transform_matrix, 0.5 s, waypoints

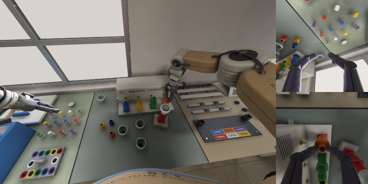R 497 -270 108, 0 1 -100, -100 4 0, 15, tips 0 -15 145, 0 16 145. L 411 381 222, 36 -22 -91, 52 85 0, 30, tips 0 24 146, 0 -23 146. Base. Head -7 45. Camera 98 -8 611, 69 -9 -72, -12 -99 0
right matrix: -0.040 -0.999 0.001 0.497 -0.999 0.040 0.006 -0.270 -0.006 -0.001 -1.000 0.108; gripper: 0.015; thumb: 0.000 -0.015 0.145; index: 0.000 0.016 0.145
left matrix: -0.773 0.522 0.360 0.411 0.475 0.853 -0.218 0.381 -0.421 0.002 -0.907 0.222; gripper: 0.030; thumb: 0.000 0.024 0.146; index: 0.000 -0.023 0.146
base: 0.000 0.000 0.000
head: -0.122 0.794

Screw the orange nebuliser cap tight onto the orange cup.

right matrix: -0.904 -0.427 -0.004 0.497 -0.427 0.904 0.004 -0.271 0.002 0.006 -1.000 0.106; gripper: 0.001; thumb: 0.000 0.014 0.128; index: 0.000 -0.028 0.116
left index: 0.000 -0.022 0.146
